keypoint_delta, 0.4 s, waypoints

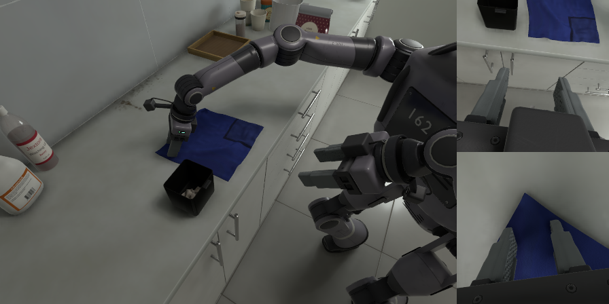R -193 580 530, -39 92 -7, -20 -1 98, 43. L 148 392 298, -59 67 45, 59 -2 81, 57. Camera 599, -3 76 65, 100 4 0

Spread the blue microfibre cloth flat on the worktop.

R499476502499500500499500500 L500500500
